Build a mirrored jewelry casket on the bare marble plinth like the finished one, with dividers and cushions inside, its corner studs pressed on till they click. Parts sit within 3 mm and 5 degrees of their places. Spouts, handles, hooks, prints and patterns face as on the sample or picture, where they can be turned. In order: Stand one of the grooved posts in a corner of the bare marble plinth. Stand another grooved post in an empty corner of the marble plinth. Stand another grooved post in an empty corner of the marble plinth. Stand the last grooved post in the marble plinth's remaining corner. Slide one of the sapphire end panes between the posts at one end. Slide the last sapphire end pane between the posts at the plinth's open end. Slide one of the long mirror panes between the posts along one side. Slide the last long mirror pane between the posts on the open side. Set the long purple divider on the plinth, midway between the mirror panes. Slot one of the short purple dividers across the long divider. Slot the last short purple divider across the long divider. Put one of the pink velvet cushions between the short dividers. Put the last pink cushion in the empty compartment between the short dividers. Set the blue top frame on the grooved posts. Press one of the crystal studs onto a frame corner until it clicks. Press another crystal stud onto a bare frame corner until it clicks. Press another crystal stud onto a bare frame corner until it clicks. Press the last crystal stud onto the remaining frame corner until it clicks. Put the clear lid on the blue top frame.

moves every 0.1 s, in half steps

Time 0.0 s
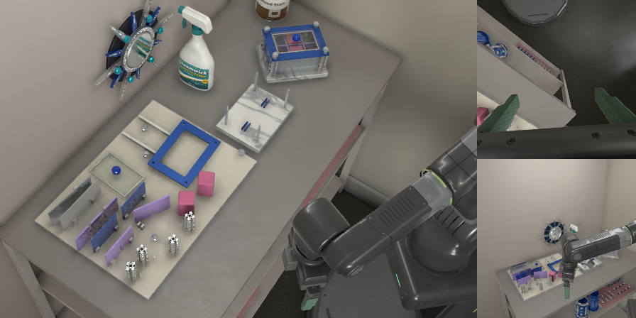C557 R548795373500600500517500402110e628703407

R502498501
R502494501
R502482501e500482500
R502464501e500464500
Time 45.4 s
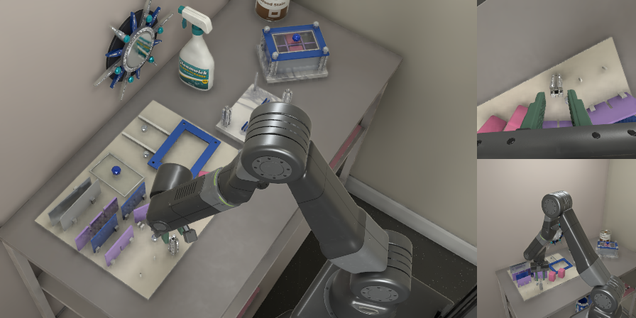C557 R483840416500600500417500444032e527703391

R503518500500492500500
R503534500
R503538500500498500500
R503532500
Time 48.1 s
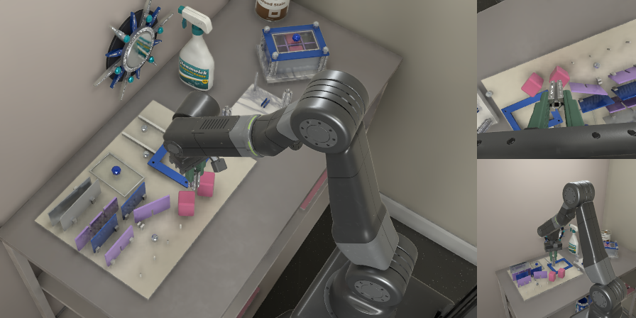C557 R495815446500600499424499435019e546693400

R544498601501492498500
R544500601500492500500
R544500601500492500500
R544500601503492500500
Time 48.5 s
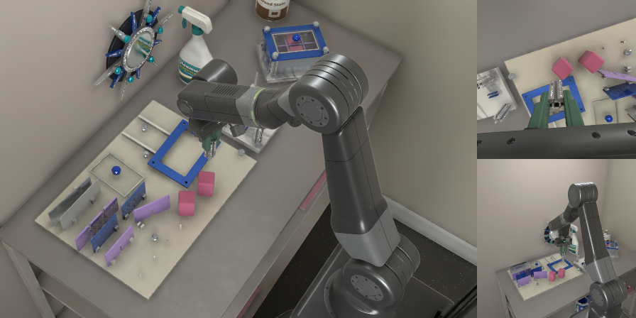C557 R504815468500600499428499430019e548696411

R544498601503492500500
R546498599500492500500
R544498601500492500500
R543500600503492500500
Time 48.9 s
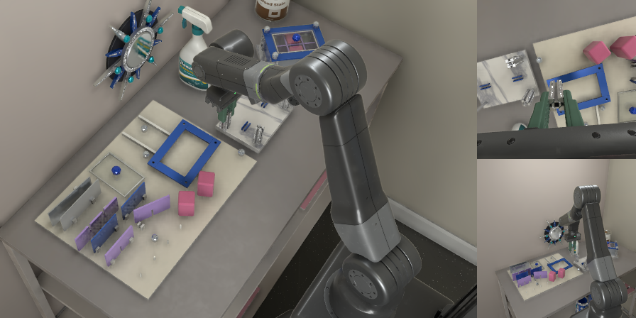C557 R514815490500600499433499426019e549701423

R543500600503492500500
R543498600500492500500
R544498598500492500500
R544498598503492500500
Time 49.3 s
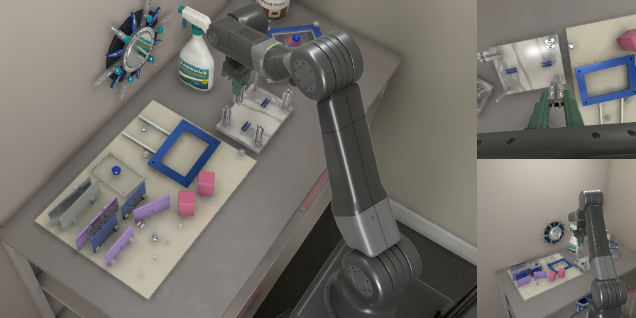C557 R523815512500600499437499422019e551708437

R544498598503492500500
R543498600500492500500
R543498600500492500500
R541502596502492501500
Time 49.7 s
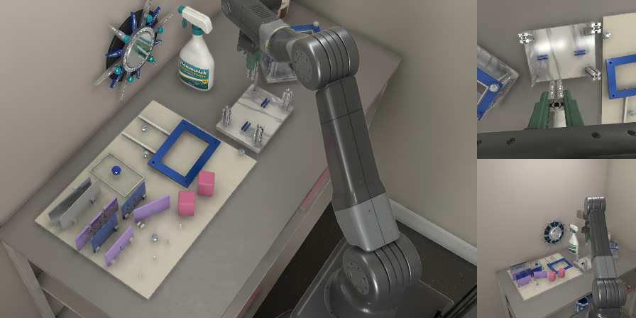C557 R532815534500600499442499418019e554718450

R536520579503494500500
R526540559501494498500
R514542531
R506530509
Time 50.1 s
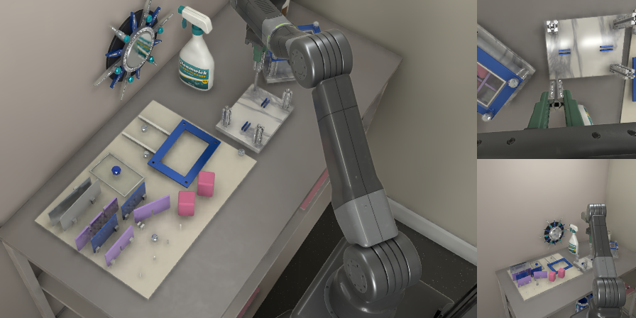C557 R536823545500600499445499416019e555730461

R501512498
R501504496
hold
R500498497
hold
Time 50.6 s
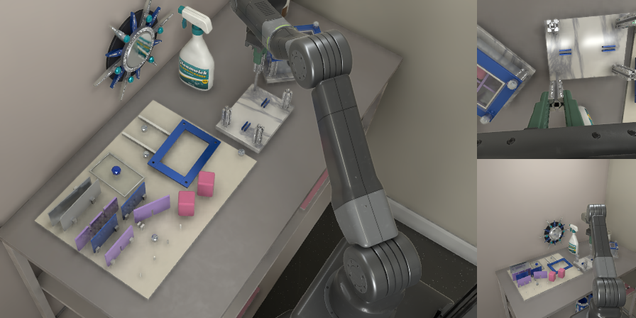C557 R536824545500600499445500416019e554731461

hold
R499498494
R499496494
R498496496
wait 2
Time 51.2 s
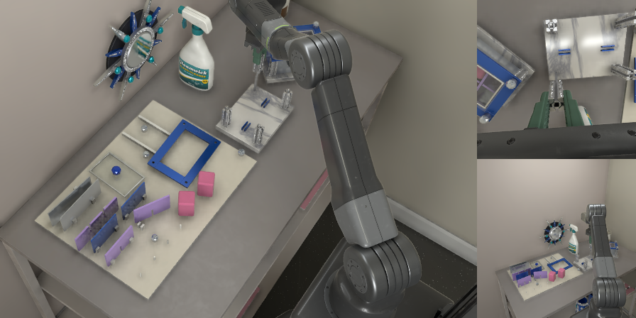C557 R536824545500600499445500416019e554731461

hold
R501500496
R501504496
R500510497
R500514497
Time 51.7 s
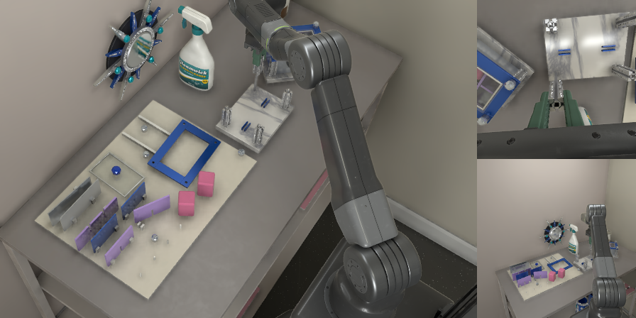C557 R536826545500600499445500416019e554731461

R501510498
hold
hold
R501496496
R501500496
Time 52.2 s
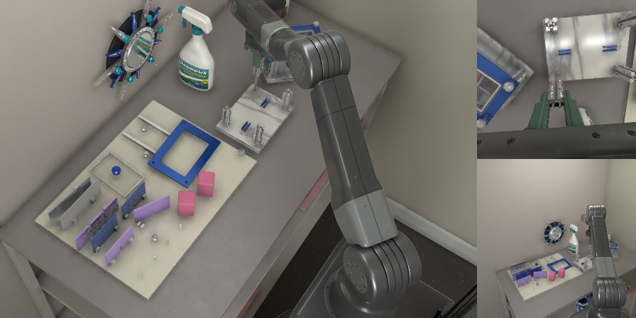C557 R536827545500600499445500416019e554732462

R500512497
R500526497
R500542497
R501552496
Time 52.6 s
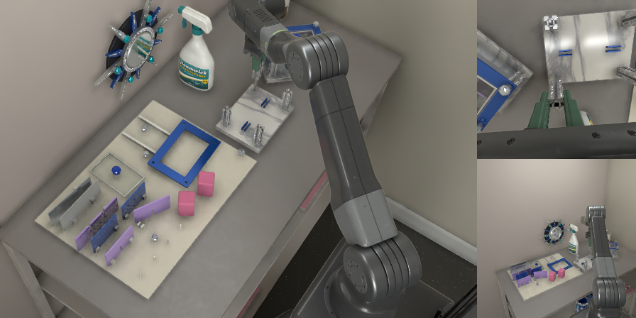C557 R536832545501600499445500416019e553734463

R501558496
R500556497
R500544497
R500530497
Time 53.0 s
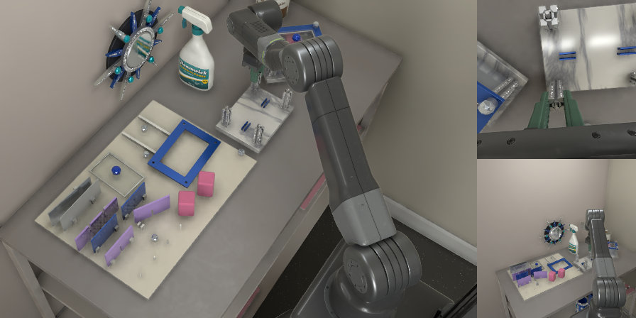C557 R536844545501600499445500416019e552740466

R500512497
hold
hold
R500500497500500500513
hold
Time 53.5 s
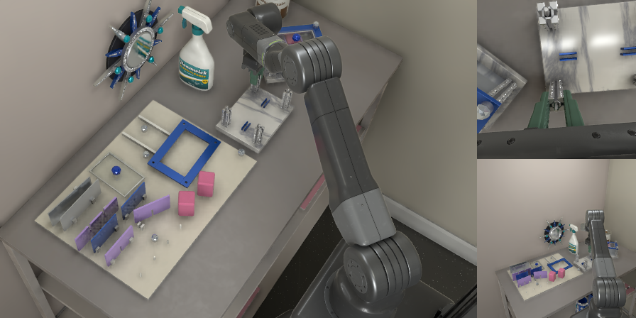C557 R536846545500600499445500416019e552741466

hold
hold
hold
R502496497
hold
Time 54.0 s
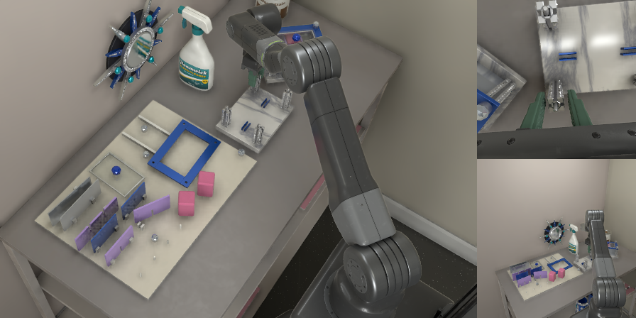C557 R536846545500600499445500416032e552741466

hold
hold
R500486497
R500470497
R500444497
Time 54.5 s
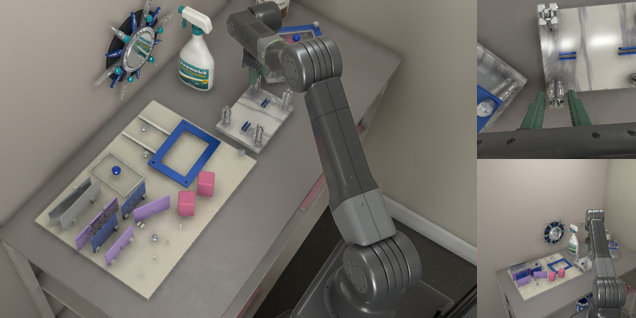C557 R536843545500600499445500416032e552739466

R494426491502498501485
R475430466502490501500
R454452438500480500500
R439476422500472500500
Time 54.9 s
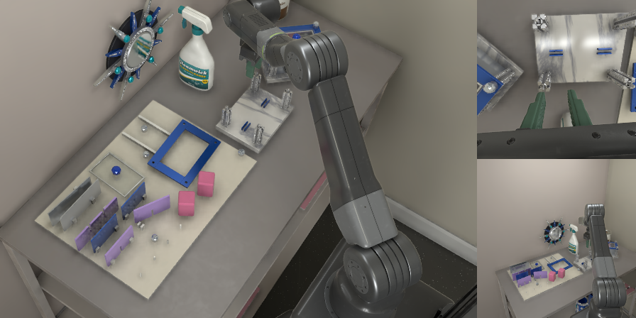C557 R531830538500600500452500413032e551729458

R435490416500470500500
R435496414500470500500
R433498412500470500500
R433498412499468502500
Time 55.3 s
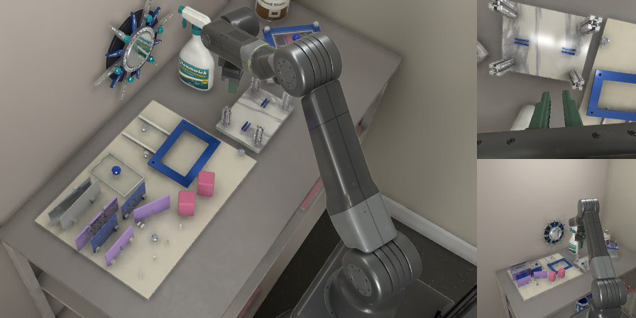C557 R517829520500600500472500404017e545720447

R433498412499468502500
R433498412500470500500
R433498412500470500500
R433498412500470500500
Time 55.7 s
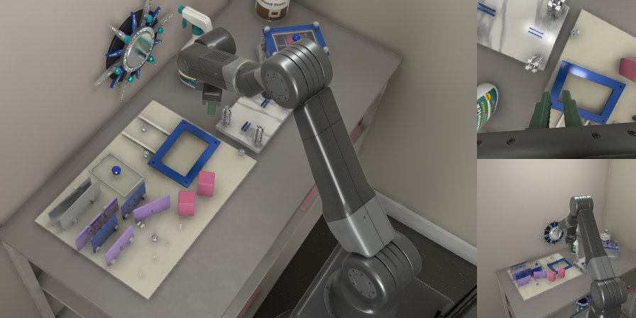C557 R502829502500600500495500400017e538715437

R435498414500470500500
R434498415500470500500
R435498414499470502500
R433500412499470502500
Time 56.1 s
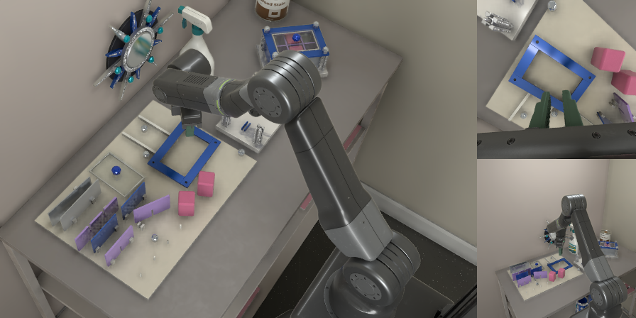C557 R488829484500600500518500402017e532712426

R435498414500470500500
R434498415500470500500
R434498415500468500500
R435498414499468502500
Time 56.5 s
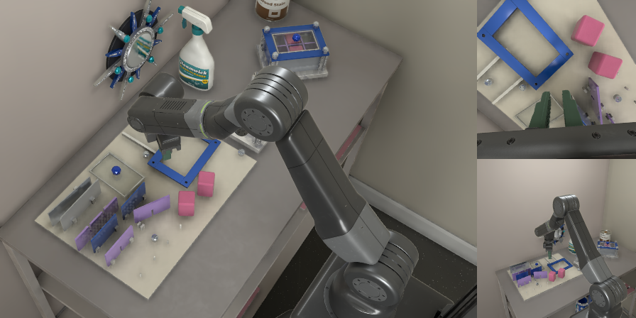C557 R474829465500600500540500408017e526712416

R435498414499470502500
R434498415500470500500
R434500415500470500500
R434500415499470502500
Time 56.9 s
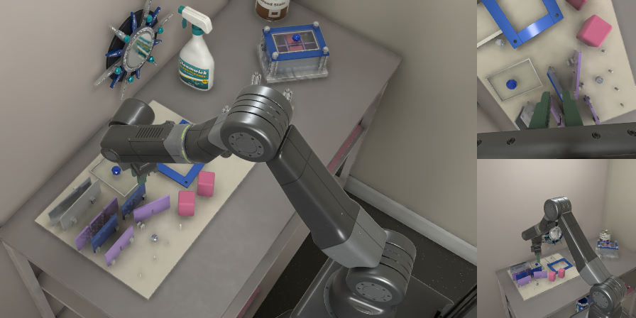C557 R459829447500600500559500420017e519713406

R436498415499470502500
R436498415500470500500
R437502418500470500500
R449526434499476502500
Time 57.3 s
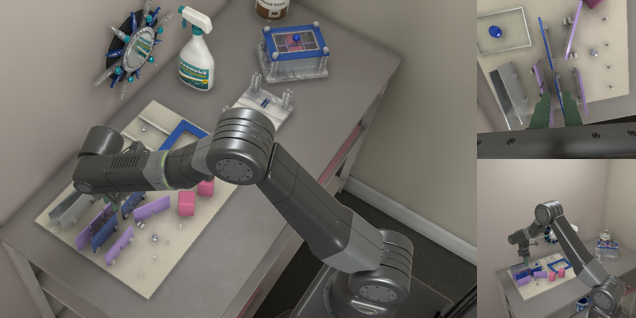C557 R445830429500600500576500435017e513716396

R468546456499484502500
R486546479
R496532495
R503516500
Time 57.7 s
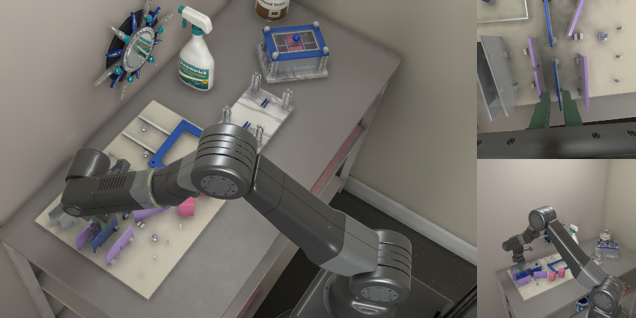C557 R440839423500600500580500440017e507722394

hold
hold
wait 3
R503498502
R505498504
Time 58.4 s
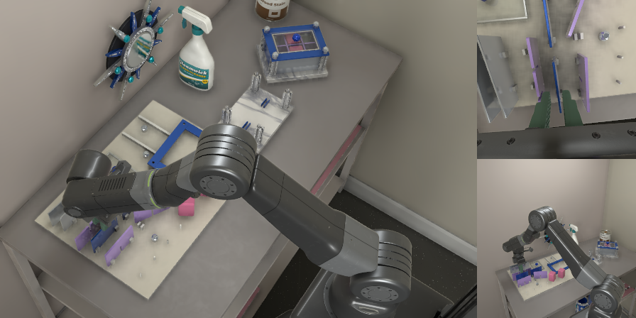C557 R440839423500600500580500440017e507722394

R505500504
hold
hold
hold
R504502501500496500500
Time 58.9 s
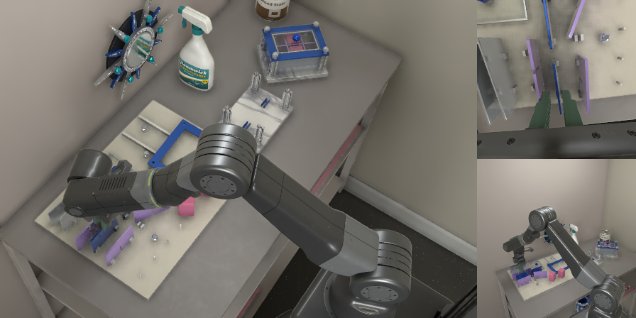C557 R441840423500600500580500440017e507723394

R504508501500492500500
R504524501500492500500
R506536499500494500500
R504536501
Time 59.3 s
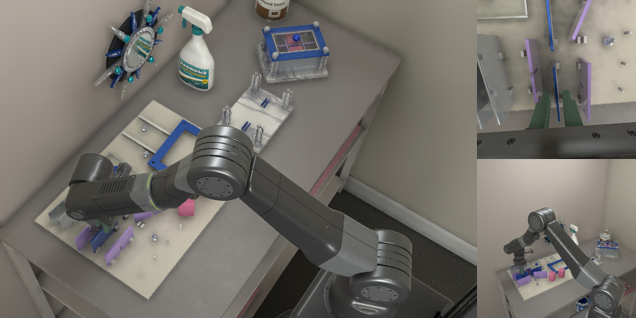C557 R441845423500600500583500445017e505725394

R503526500
R503514500
hold
hold
R502496501500500500483
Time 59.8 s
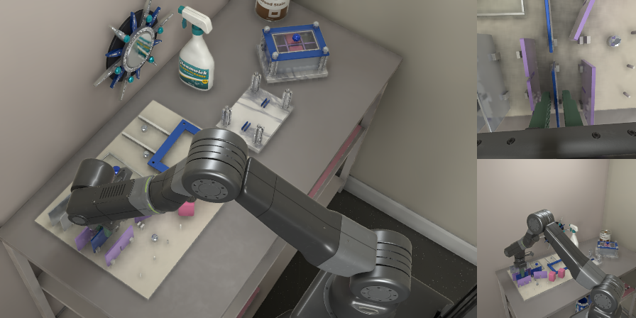C557 R441848423500600500583500445017e504727395

hold
hold
hold
hold
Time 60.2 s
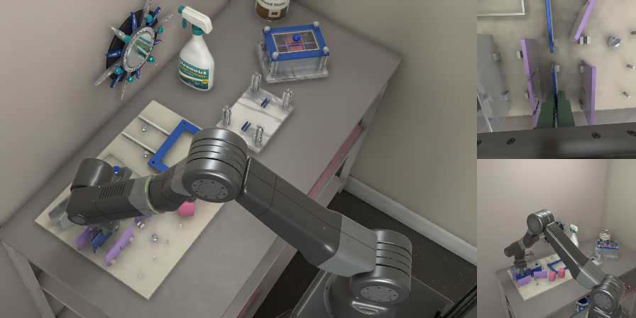C557 R441848423500600500583500445002e504727395

hold
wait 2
R503486500
R503468500
R504438501
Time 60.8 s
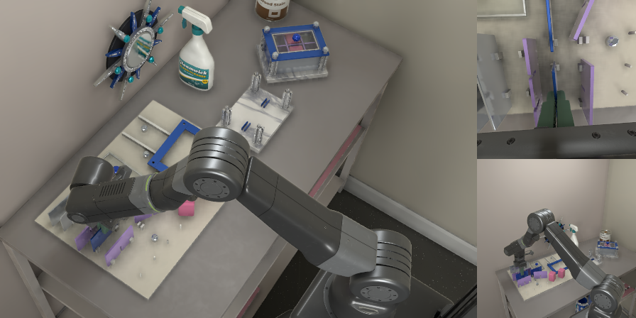C557 R441845423500600500583500445002e505725394

R506416505500502500500
R514400511500506500500
R524396521500512500500
R541406536497520500500
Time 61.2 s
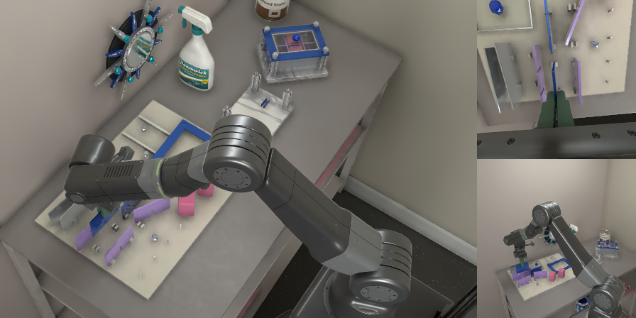C557 R444826425500600500581500441002e514715394

R556424552497528500500
R568452563499534502500
R574478568499538502500
R578494569499540502500
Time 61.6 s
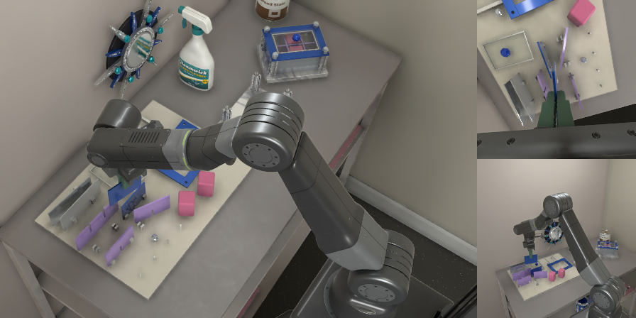C557 R457815438498600499564500423002e525706399

R577498570500538500500
R577498570500538500500
R577498570499540502500
R577498570499540502500
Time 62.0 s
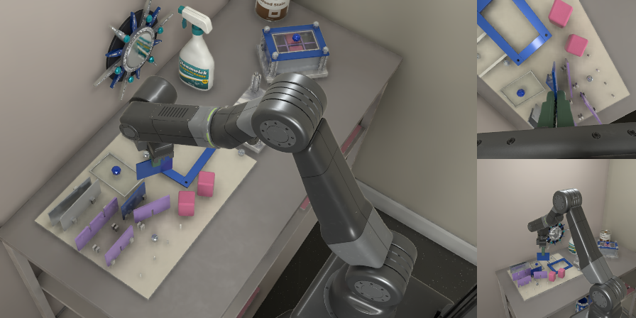C557 R473815453497600498539500408002e534702407

R577498570499538502500
R576500569502538501500
R576498569502538501500
R577498570502540501500
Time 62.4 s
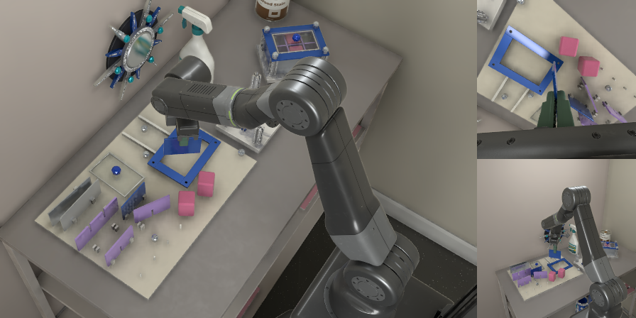C557 R489815469495600499512500401002e541700414

R577498570500540503500
R576498569500538503500
R576498569500538500500
R576500569500540500500
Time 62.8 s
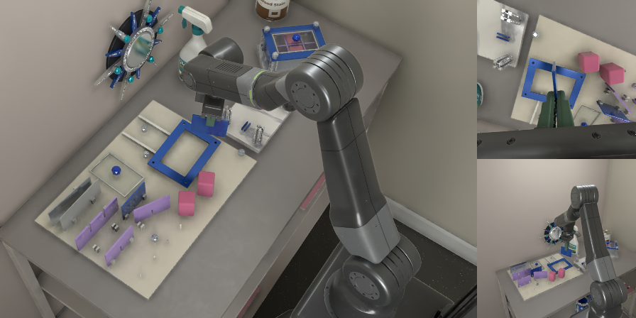C557 R505815484494600501483500402002e548700421

R576500569502540501500
R577498570502538501500
R574500568502536501500
R562520557502532501500
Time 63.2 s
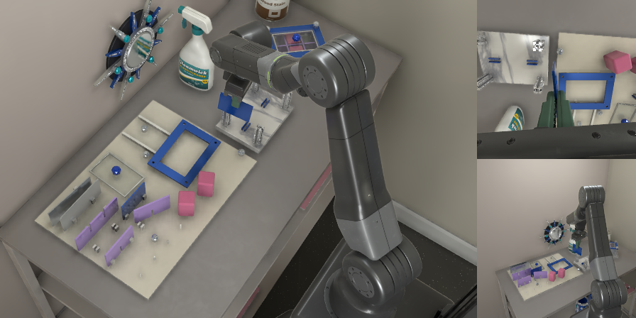C557 R521815500493600503455499411002e554702429

R546538542502526501500
R526542522
R511532506503504500500
R502516497
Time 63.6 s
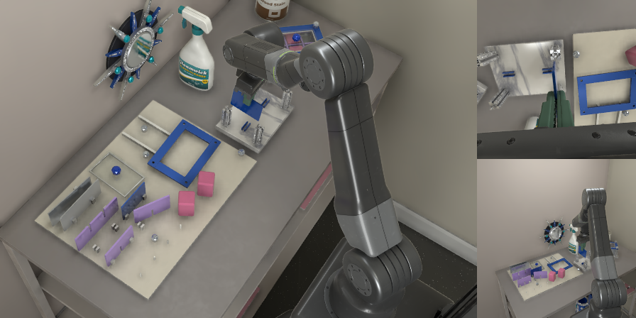C557 R527823506493600504445500417002e555705435

hold
R500498497
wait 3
R499498494
hold
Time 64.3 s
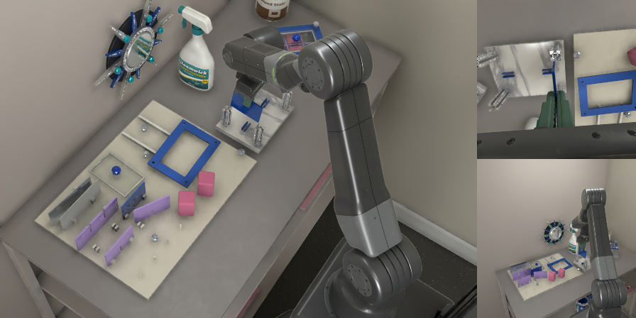C557 R527824506493600505445500416002e554706435

hold
R500498497
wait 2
R500504497
R498508499
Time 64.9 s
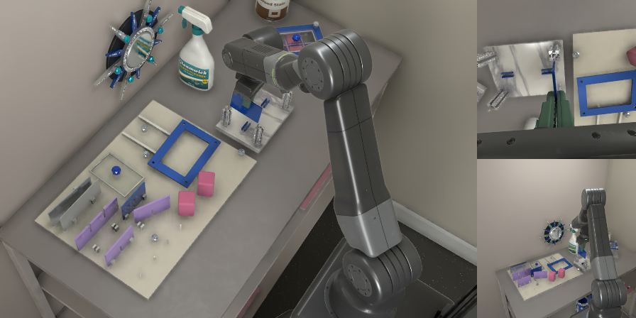C557 R527824505493600505445500416002e554706435

R498512499
R498512499
R500512497
R501510496
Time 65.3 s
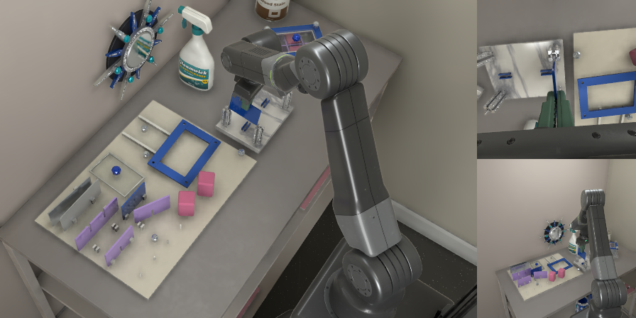C557 R526827506493600505445500416002e553707437

R504506495
R505504494
R504510495
R502516497
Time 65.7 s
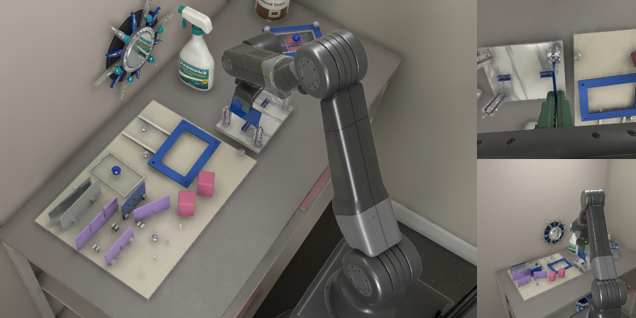C557 R527829505493600505445500416002e553708437

R501512498
hold
hold
R500502497497500498500
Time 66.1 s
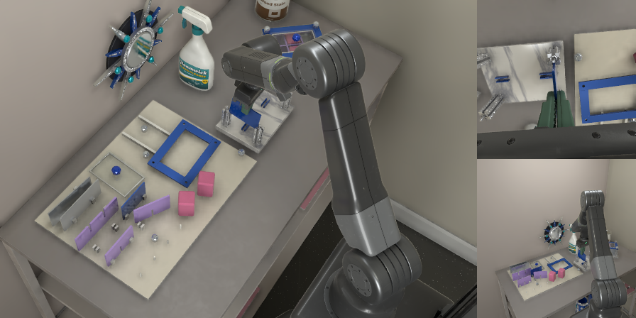C557 R527831505493600505445500417002e552708438

R500508497495500494500
R498514499494500491500
R497520500494500491500
R497528498496500492500
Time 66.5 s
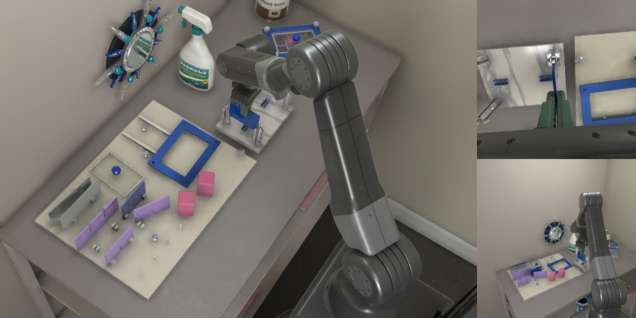C557 R526834506498600501445500417002e549712441

R498536499498500496500
R498542499
R500542497500500500500
R500532497
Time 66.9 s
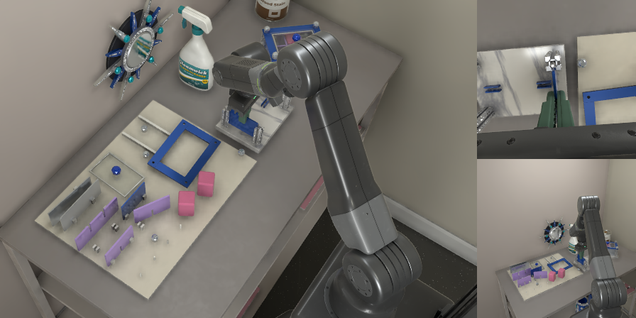C557 R526843506500600500445500417002e546717445

R500518497
R501508498
hold
hold
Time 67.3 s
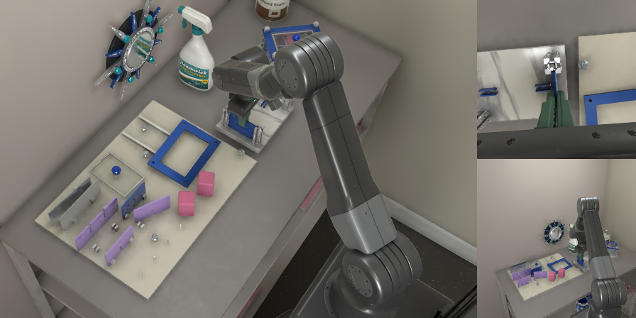C557 R526845506500600500445500417002e546719446

R500502497500500500513
hold
hold
hold
hold
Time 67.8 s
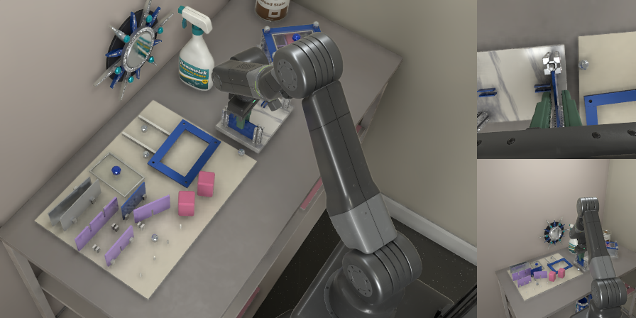C557 R526846506500600500445500417015e545719446

hold
R501496498
hold
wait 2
R500486497
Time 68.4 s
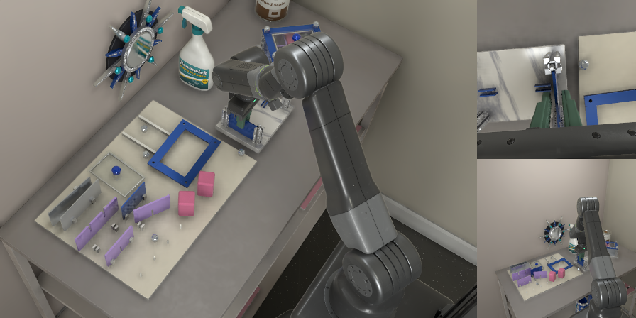C557 R526846506500600500445500417015e546719446

R500468497
R498440493500498500500
R491424488500494500500
R470436473500480500500
